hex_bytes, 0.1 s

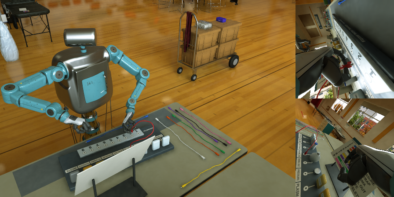R -351 951 1141, 36 93 -10, 89 -37 -27, 9, tips 17 30 106, 18 64 108, 7 44 74. L -103 1158 1409, 53 54 -65, 77 0 63, 1, tips 17 -35 106, 23 -55 107, 6 -45 63. Base. Camera 1244, 0 53 85, 100 0 0

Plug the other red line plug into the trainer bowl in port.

800800800800800800E72800800800800800800800800800801800806800800800FEA800800800800800800800800800800800800
